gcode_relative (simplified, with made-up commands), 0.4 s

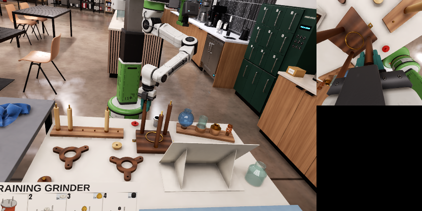R 792 -165 212, 0 0 -100, -71 -70 0, 25. Base. Camera 1796 -602 818, -79 41 -47, 39 91 15

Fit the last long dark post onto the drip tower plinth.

G91 G1 X-0.1 Y0.0 Z-0.4 A0.1 B-0.4 C-44.5 S0.0
